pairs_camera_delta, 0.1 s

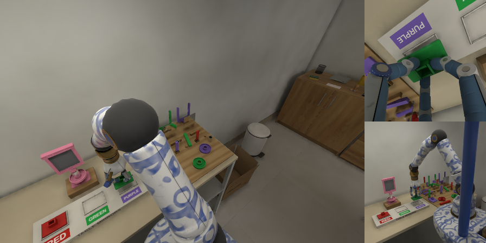R -274 255 708, 1 76 65, -89 -29 34, 20, tips 0 -19 146, 15 9 145, -16 9 145. Base. Camera 1618, 0 -76 -65

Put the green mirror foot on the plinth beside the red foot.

position x=-50 y=+16 z=-14 rotation rx=+0.0 ry=-0.9 rz=-0.2 grip=-15 thumb thumb_x=+0 thumb_y=+7 thumb_z=-3 index index_x=-7 index_y=-4 index_z=-3 middle middle_x=+7 middle_y=-7 middle_z=-4 | base forward=+0 left=+0 turn_left=+0.0
